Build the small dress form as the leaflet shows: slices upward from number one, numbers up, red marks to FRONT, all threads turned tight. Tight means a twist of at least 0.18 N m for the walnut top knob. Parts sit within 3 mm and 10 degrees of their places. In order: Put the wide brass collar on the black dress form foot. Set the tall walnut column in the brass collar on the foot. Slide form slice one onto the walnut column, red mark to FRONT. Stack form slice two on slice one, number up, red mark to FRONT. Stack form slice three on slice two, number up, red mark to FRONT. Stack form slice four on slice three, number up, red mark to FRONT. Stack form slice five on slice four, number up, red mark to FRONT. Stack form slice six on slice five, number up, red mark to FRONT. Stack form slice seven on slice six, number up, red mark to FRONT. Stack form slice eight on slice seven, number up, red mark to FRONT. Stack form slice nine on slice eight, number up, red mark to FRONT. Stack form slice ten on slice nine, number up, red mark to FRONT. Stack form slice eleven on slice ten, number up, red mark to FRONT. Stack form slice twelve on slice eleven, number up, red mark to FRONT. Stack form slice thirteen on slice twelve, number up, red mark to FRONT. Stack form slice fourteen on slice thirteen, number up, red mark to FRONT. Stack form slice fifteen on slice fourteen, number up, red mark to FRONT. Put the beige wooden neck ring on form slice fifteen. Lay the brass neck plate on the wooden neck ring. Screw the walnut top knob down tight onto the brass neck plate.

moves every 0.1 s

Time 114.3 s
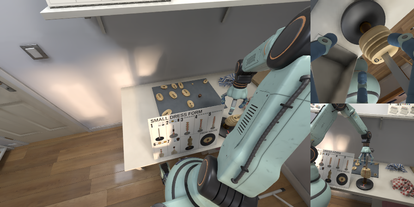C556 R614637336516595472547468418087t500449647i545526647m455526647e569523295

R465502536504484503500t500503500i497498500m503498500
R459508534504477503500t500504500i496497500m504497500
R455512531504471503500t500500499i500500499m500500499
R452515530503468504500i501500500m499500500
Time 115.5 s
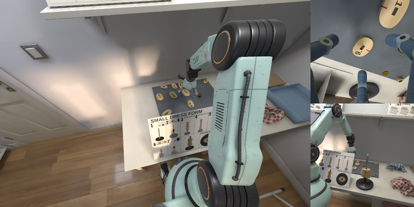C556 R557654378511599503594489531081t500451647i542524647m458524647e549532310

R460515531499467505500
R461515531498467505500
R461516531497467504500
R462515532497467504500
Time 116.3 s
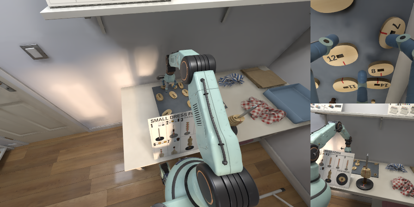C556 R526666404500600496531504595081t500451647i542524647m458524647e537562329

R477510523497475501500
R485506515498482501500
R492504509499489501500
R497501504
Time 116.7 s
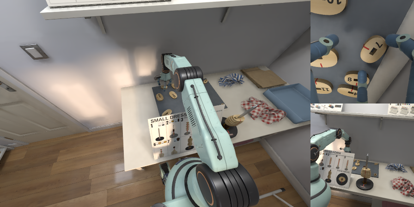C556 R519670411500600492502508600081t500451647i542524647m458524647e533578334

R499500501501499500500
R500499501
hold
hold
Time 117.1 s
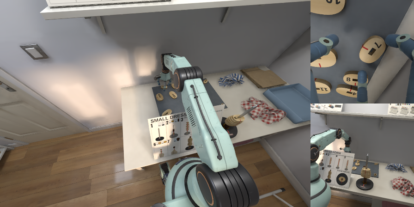C556 R518670411500600493502507600081t500451647i542524647m458524647e533578334

R501503500
R501507500
R501511500
R501513501
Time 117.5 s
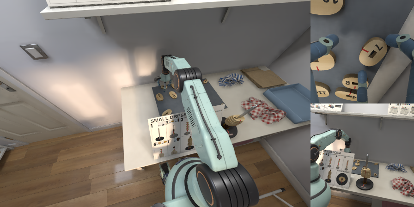C556 R519673411500600493502507600081t500451647i542524647m458524647e533580335

R501512501
R501509500t500506500i495497500m505497500
R500505500t500512500i490494500m510494500
R500503501t500512500i490494500m510494500
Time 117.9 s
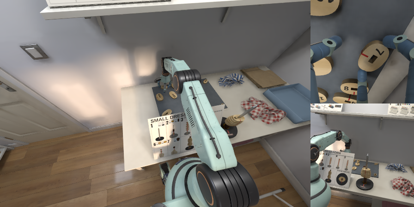C556 R519677411500600493502507600069t500459647i537521647m462521647e533583335

Rt500500499i499500500m501500500
Rt500499499i496499499m504499499
Rt500499499
R500501500t500505500i492497499m508497499
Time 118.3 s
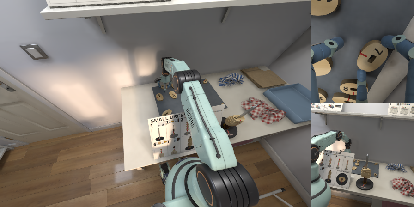C556 R519677411500600493502507600067t500460646i537520647m463520647e533583335

Rt500504500
Rm507497499
Ri493498499
hold
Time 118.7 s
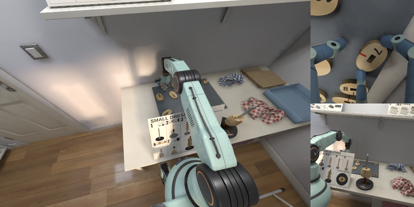C556 R519677411500600493502507600064t500463646i537519647m463519647e533583335

hold
hold
R500497500
R501492499
R506485495
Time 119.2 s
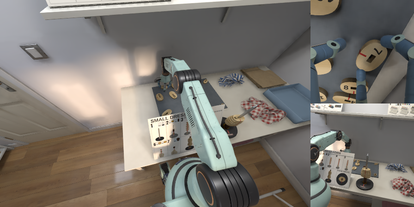C556 R519675411500600493502507600064t500463646i537519647m463519647e533582335

R512479490
R520474483499499500500
R527470476
R533469471500499500500
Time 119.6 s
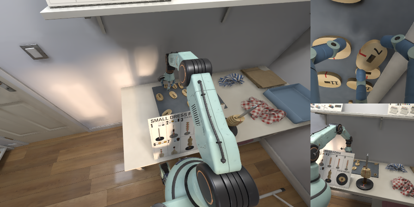C556 R526667406500600493501507600064t500463646i537519647m463519647e538564330

R536469469500499500500
R537469468
R537469468499499499500
R537469468
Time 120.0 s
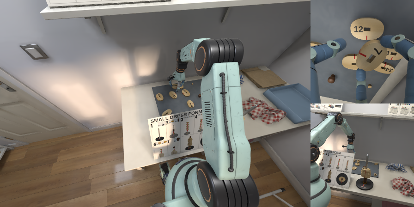C556 R543651391500600494500506600064t500463646i537519647m463519647e545544320

R537469468499499500500
R537469469499499500500
R536469469499499500500
R537469468499499499500
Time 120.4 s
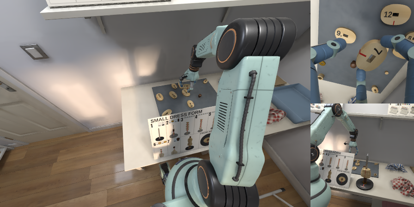C556 R557640379500600494499506600064t500463646i537519647m463519647e552529307

R537469468499499499500
R537469469499499500500
R537469469499499500500
R537470469499499499500
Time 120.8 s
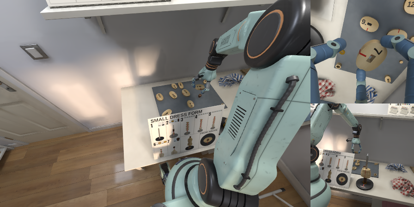C556 R575624363500600494497506600064t500463646i537519647m463519647e556519293

R537469469499498499500
R536469469
R537469469
R537469469499499499500
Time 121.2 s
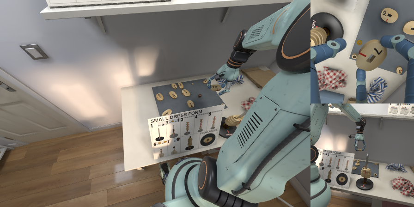C556 R591611349500600494495506600064t500463646i537519647m463519647e558513281

R538470468
R537474469499499500500
R537478469499499500500
R537485469499499499500
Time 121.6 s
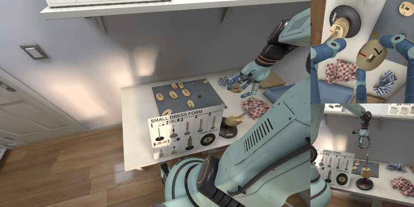C556 R607600335500600494493506600064t500463646i537519647m463519647e558510272

R536492470499499499500
R533497472
R528499476
R519500484500499499500
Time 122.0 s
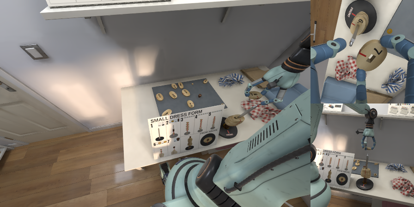C556 R621597323500600493492507599064t500463646i537519647m463519647e561509269

R513500490
R506500495
R502500499499500500500
hold
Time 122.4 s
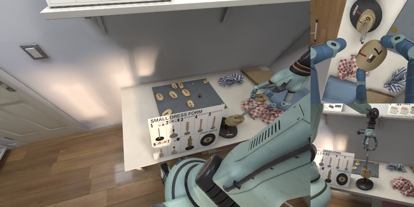C556 R624597320501600493491507599064t500463646i537519647m463519647e562509269

hold
hold
hold
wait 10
R500502496501500500500
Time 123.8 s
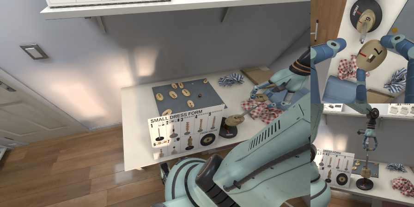C556 R624597320501600493491507599064t500463646i537519647m463519647e562509269

R500505492
R500507489502500500500
R500509488502500501500
R500509491
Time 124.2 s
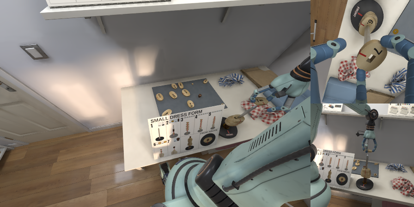C556 R624600316500600496492504600064t500463646i537519647m463519647e560509267

R500509496
R500509499
R500510500
R500511500
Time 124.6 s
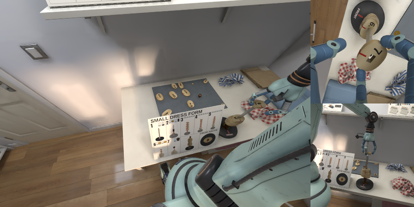C556 R624604315500600496491504600064t500463646i537519647m463519647e561509267

R501512500501500500500
R501514500504500500500
R500516499509500501500
R499518498513500501500
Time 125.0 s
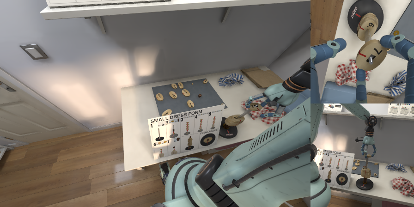C556 R624610315499600502492498600063t500463646i537519647m463518647e562509267

R500519497516500501500
R500519498518499502500
R500519498518499502500
R500522498516500501500
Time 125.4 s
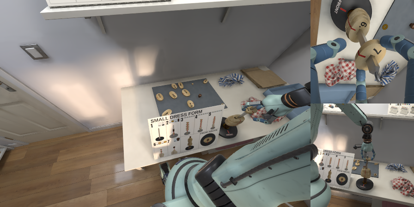C556 R624618315497597524491476597063t500463646i536518647m463518646e563508265

R500524499513500501500
R501531500
R501536500501500500500
R500534500
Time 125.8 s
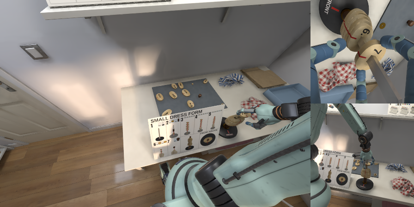C556 R624632315496592538492462592063t500463646i536519647m463518646e571511268

R500525500498500499500
R500516500
R500508500
R500504500t500497500i497500499m504501499
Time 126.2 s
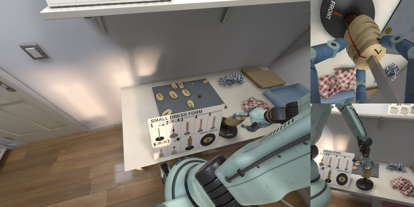C556 R625640315497593536492464593063t500463646i536519647m463518646e576513272

Rt500491501i502504500m498504500
Rt500488500i506506500m494506500
Rt500490500i506506500m494506500
hold
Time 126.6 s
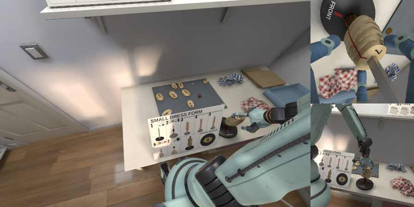C556 R625640315497593536492464593079t500452646i541524647m459523646e576513272

Rm498502500
Ri501500500
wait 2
R500497499
R500495497
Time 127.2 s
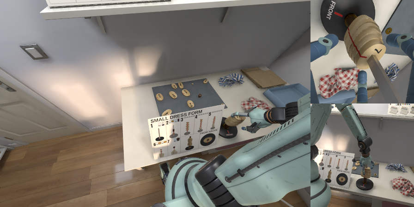C556 R625639315497593536492464593083t500451646i543525646m457525646e576513271

R500492491
R501490483499500500500
R503490472498500500500
R504490464498500501500
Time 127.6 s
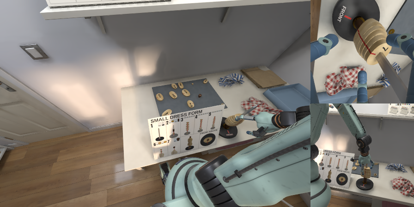C556 R625635305496594535492465593083t500450646i543525646m457525646e573511267

R503490465498499500500
R501488474497499500500t500499500
R499483492496497500500
R497478511496496500500
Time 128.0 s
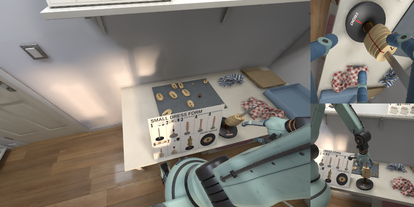C556 R625629298495595531489468594084t500450646i543525646m457525646e568509263

R495474530497494500500
R492473542498493500500
R487478546498493501500
R482486546498493501500
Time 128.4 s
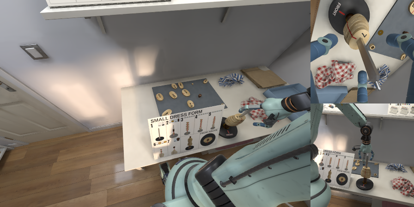C556 R621619315492596526480473594084t500450646i543525646m457525646e563508265

R476496546498493500500
R470505545498493500500
R466510543499493500500
R464513543499493500500
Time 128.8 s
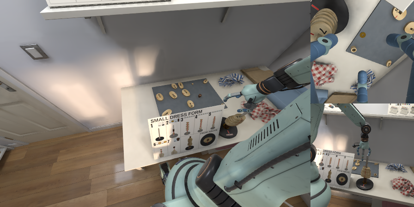C556 R608621335490597522470476592084t500450646i543525646m457525646e562510270

R464514542498493500500
R464515543498493500500
R464515542499494500500
R463515543499493500500
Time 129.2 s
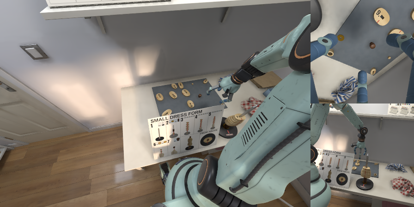C556 R592627353489598517460480590084t500450646i543525646m457525646e562513281

R464514542499493500500
R464514543498493500500
R464514543498493500500
R464515543499493499500
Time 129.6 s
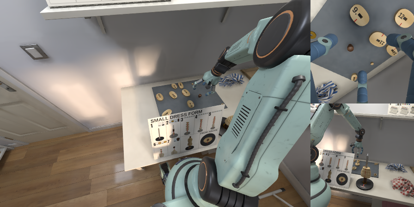C556 R576633371488599512451484585084t500450646i543525646m457525646e560520294

R464515543499493499500
R464514542499493500500
R465515541498493500500
R468516539498494499500
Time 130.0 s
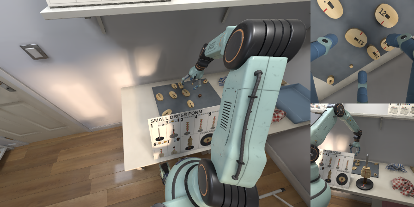C556 R562639387489599508443487581084t500450646i543525646m457525646e556531309

R471518535499494499500
R474521530499493499500
R479524525499493499500
R482526522499493499500
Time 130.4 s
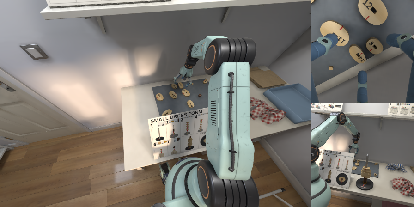C556 R550649402490599503433491574084t500450646i543525646m457525646e552545321

R483527521499493499500
R484526520499493499500
R483527520498493499500
R484527520498493499500
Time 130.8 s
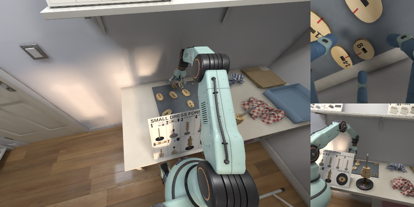C556 R543661411492600499426494567084t500450646i543525646m457525646e548561330

R485525519499494499500
R487520516500495499500
R491514511500496499500
R494509507500498499500
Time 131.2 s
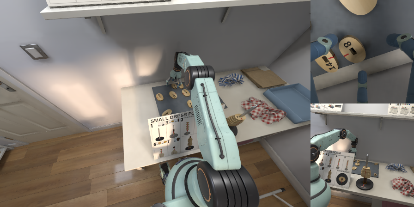C556 R538669416493600497421497561084t500450646i543525646m457525646e545578335

hold
hold
R500500500
hold
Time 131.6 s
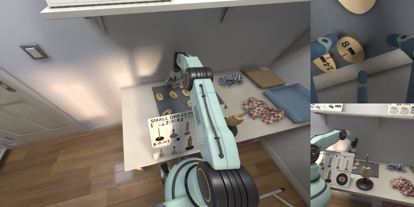C556 R538670417494600497421497561084t500450646i543525646m457525646e545580336

R500501500
R501503500
R501507501
R500511501
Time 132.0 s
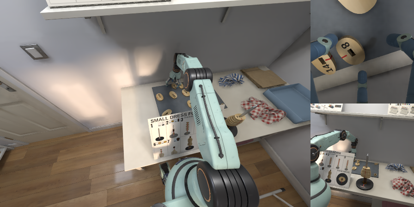C556 R538672417494600497421497561084t500450646i543525646m457525646e545581336

R500514500
R500512500
R500509500t500506500i495497500m505497500
R501505501t500512500i489494500m510494500
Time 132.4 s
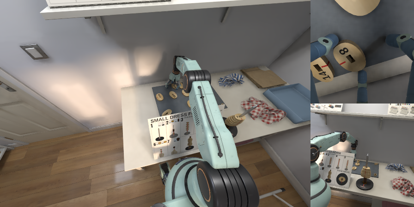C556 R538676417494600497421497561082t500451646i542524646m458525646e545584337

R501503501t500512500m510494500
Rt500501500i499500500m501499500
R500501500t500502499i499499499m504495499
hold
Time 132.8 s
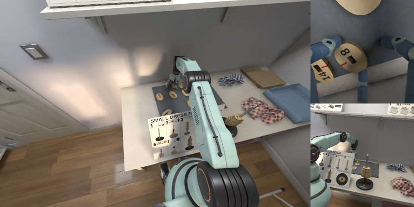C556 R538677417494600497421497561070t500456646i535520646m462523647e545585337

Rt500506499i495497499m507493499
Ri496498500m506494499
hold
hold
hold
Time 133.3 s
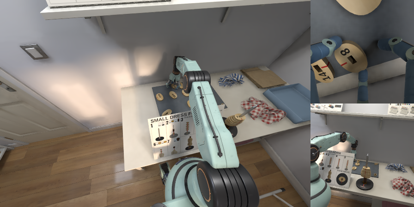C556 R538677417494600497421497561066t500456646i531518646m463523646e545585337

R500497499
R501492498
R505484494500503500500
R510478488500507500500m505493499
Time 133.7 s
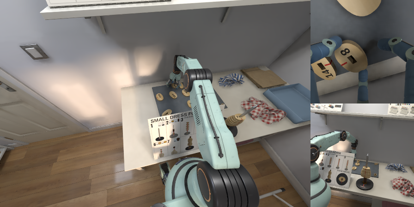C556 R539673416494600497422497563066t500456646i531518646m463524646e546580336

R517472480500511500500
R522468473500515500500
R527466468500518500500
R529467465499519500500
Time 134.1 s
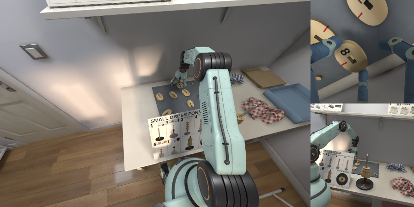C556 R548660405493600500437496578066t500456646i531518646m463523646e550557328

R531467463499520500500
R530468464499520500500
R530468465499520500500
R531467464499520500500
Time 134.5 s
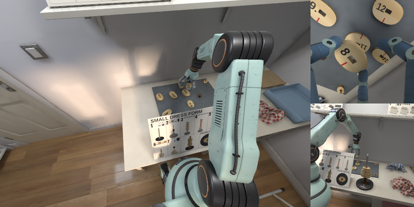C556 R561646390493600502464496593066t500456646i531518646m463523646e555537315

R532467464499520500500m504492499
R533467463499520500500
R533467463499521500500
R532467464499520500500
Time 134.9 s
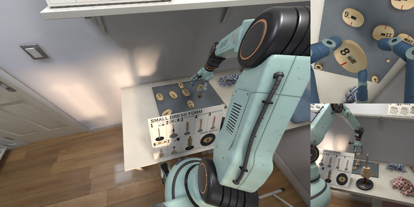C556 R574633375494600504490496599066t500456646i531518646m462523646e559523299

R532467464499520500500
R533467464499520500500
R533467464499520500500
R534467463499520500500
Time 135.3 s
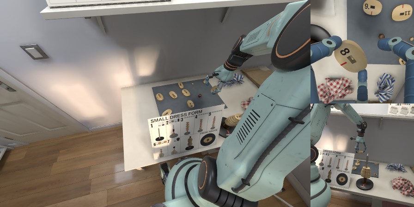C556 R589617358495600506524496597066t500456646i531518646m462523646e559514284

R534467463499520500500
R534467464499520500500
R534471463499520499500
R534476462499520499500
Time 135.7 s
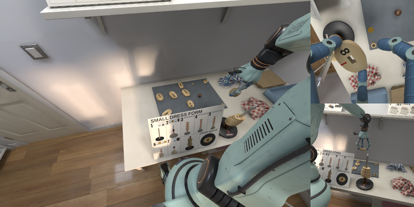C556 R604603341496600507552496585066t500456646i531518646m462523646e558509271

R534482462499520500500
R535489463499520500500
R532495466499518500500
R527498470499516500500
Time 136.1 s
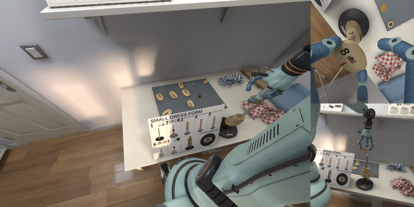C556 R618597325498600507575497566066t500456646i531518646m462523646e557508265

R519500479499511499500
R512500487499506499500
R506500495
R502500499500501500500
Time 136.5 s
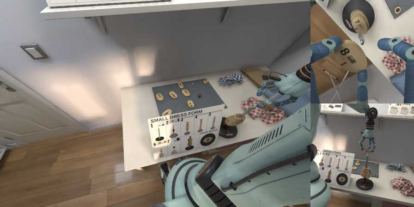C556 R624597319499600507582497558066t500456646i531518646m462523646e558508265

hold
hold
R500502504
R499504508
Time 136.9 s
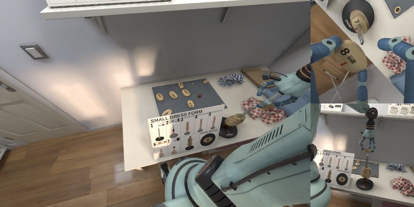C556 R624598319499600507582497557066t500456646i531518646m462523646e559508265

R499506512499501499500
R499507514
R499508510
R500508505
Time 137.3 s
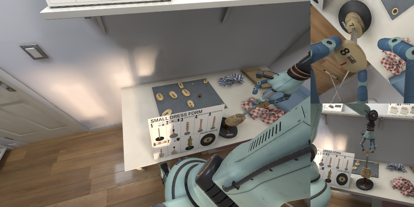C556 R624600324500600506582497556066t500456646i531518646m462523646e561509268

R500509501
R500510500
R500511500
R500511500
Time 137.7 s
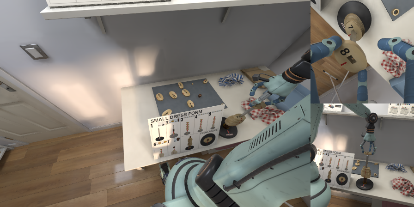C556 R624605325500600506582497556066t500456646i531518646m462523646e562509269

R500512500498500500500
R500514501495500500500
R501516502490500499500
R500518503485500499500
